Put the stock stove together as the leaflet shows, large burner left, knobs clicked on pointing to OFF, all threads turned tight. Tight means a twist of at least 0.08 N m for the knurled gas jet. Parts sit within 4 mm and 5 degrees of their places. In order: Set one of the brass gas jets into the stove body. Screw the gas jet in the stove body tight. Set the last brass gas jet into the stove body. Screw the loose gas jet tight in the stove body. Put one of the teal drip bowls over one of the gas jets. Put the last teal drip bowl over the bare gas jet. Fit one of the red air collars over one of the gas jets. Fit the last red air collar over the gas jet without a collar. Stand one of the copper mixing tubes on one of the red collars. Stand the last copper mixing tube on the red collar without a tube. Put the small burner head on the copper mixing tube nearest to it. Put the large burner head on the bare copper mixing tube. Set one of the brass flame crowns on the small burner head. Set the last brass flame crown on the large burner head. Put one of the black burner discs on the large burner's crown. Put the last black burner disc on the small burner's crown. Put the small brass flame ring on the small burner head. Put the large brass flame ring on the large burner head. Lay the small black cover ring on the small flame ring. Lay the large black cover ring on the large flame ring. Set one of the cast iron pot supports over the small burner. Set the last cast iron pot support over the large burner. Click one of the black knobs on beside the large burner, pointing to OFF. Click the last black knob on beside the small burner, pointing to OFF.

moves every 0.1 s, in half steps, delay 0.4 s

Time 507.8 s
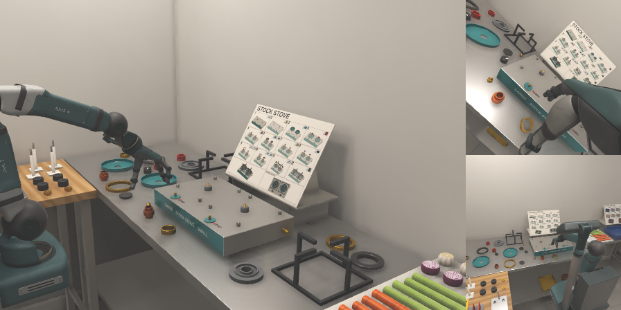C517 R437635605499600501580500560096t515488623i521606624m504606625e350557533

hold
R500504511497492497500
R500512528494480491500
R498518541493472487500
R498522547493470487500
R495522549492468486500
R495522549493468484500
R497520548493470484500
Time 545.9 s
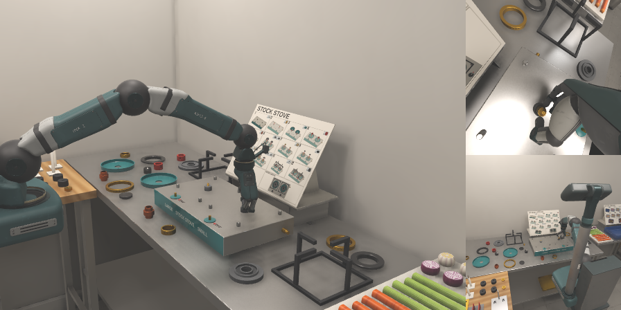C517 R513652606468580551542560432014t517526607i518568607m507543574e436563569

R501500504500390500500
R500500506500388500500
R500500506500388500500
R499500504500390500500
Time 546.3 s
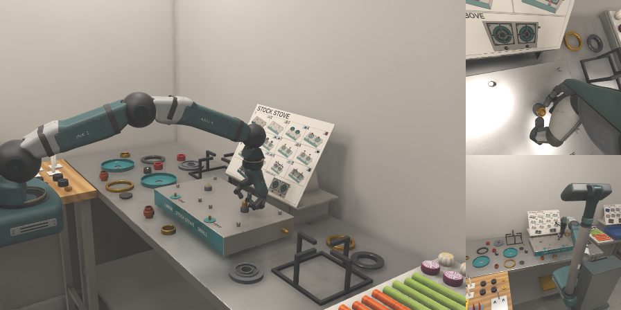C517 R513652605441580511578560485014t517526607i518568607m507543574e440573571

R499500504500390500500
R496500504500390500500
R496500504500390500500
R496500501500390500500
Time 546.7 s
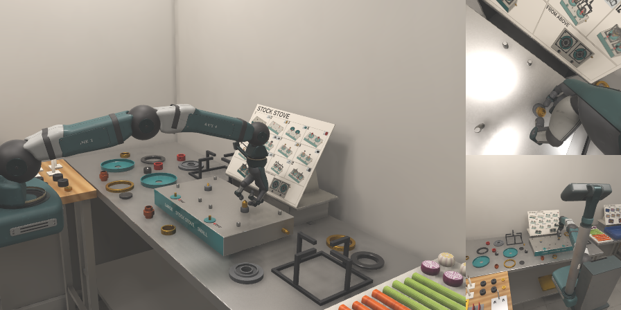C517 R514652604452580463563560549014t517526607i518568607m507543574e441580574

R496500501500390500500
R496500501500390500500
R494498500500390500500
R494498497500390500500
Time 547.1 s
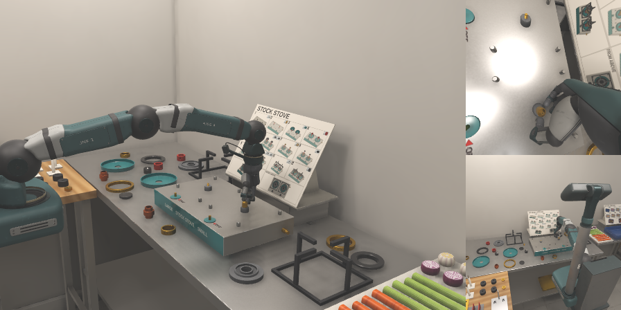C517 R515652604495580440506560580014t517526607i518568607m507543574e438576577

R494500497500388500500
R496500499499390501500
R497500497499392501500
R499500496500408500500
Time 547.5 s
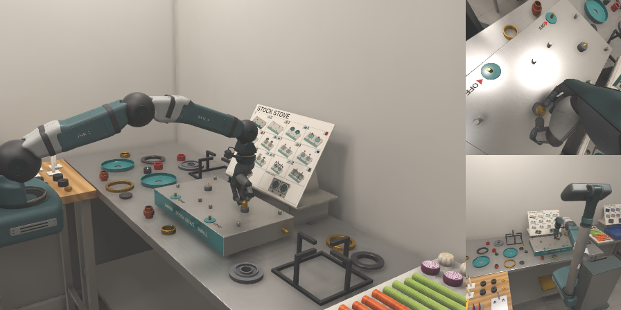C517 R515652605542580456445560558014t517526607i518568607m507543574e435566577

R499500496500430500500t500505500i500495501
R499504499500460500500
R500508500i500495500
Ri500501500
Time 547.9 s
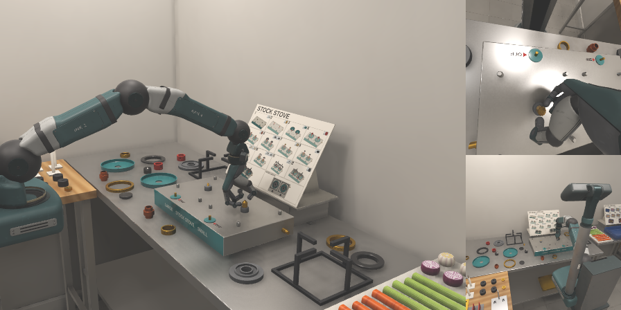C517 R515653606560580500420560500014t517526607i518568607m507543574e432559575

Rt500502500
hold
Rt501503500
hold
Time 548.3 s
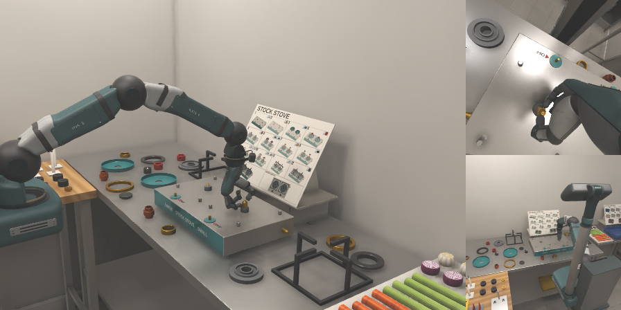C517 R515653606558580515423560480008t517530607i518563608m507543574e432558574

Rt500503499
R501502501500504500500t500501498i500497499
R501502501500526500500t500501498i500496499m500500498
R503502503500552500500t500502498m500500497
R504500504500576500500t501504498i501496499m500500497
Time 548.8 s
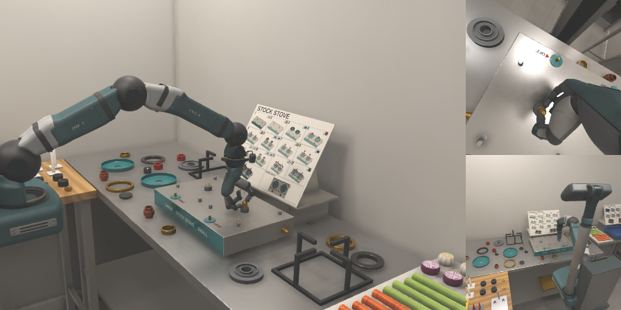C517 R515653606558580515423560480006t518533607i518566608m507543574e432558574

R504500504500594500500t501502499i501497499m500500497
R506500506500600500500
R506500503500602500500i500497499
R507502501501602499500
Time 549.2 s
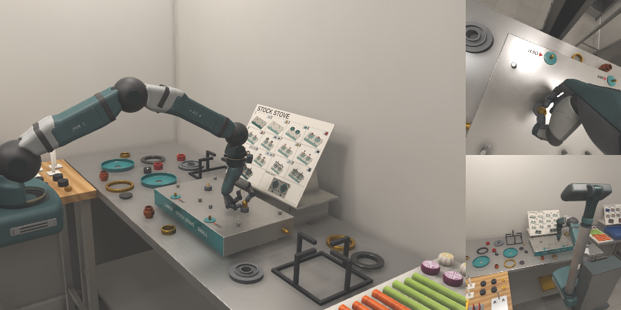C517 R515654606560580499420560502007t517532606i518565607m507543571e433561576

R506502500501602499500t500503499
R507502499500602500500
R506502497500600500500i500498500
R506502497500602500500t501504498i500497499m500501499
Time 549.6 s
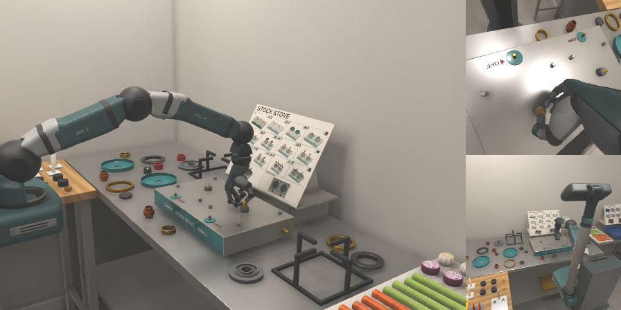C517 R515654605543580458443560556006t518532606i518564607m507543569e436569577

R504502496500600500500t502505498m500501498
R503502494500584500500t502506498i501496499
R501502496500564500500t501504498i500497499
R500502497500536500500t500501499i500499500m500500501
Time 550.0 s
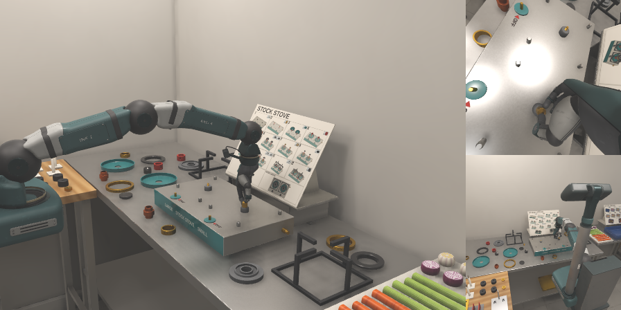C517 R515653604501580440498560580006t517533606i518563607m507543569e439579577

R500500497t500499500i500501500
R499496499500502500500t500496500i499504500
R500494500500500497500t501499500i500501500
R500492500506496486500t500496500i499503500m500500501
